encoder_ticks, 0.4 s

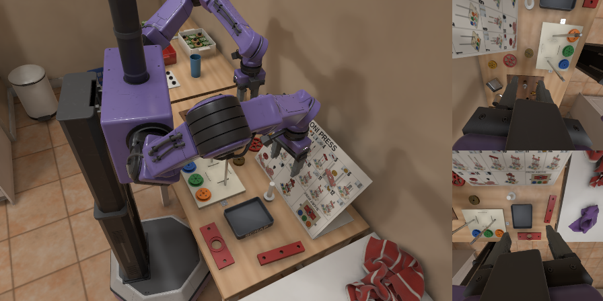R joints 158 30 25 116 -21 -72 35, 440 -203 1107, 0 0 -100, 40 -92 0, 75. L joints 128 37 66 118 -35 -93 18, 401 97 1108, 0 1 -100, -99 -15 0, 40. Torso joints 815. Base. Camera 104 -757 1825, 18 65 -74, 98 -21 5
3842,2387,2338,3369,1807,1229,2450,75,3507,2474,2799,3392,1650,985,2249,40,815,0,0,2048

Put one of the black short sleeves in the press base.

3836,2383,2340,3362,1809,1229,2449,75,3505,2476,2798,3390,1648,985,2245,40,815,-38,3,1942
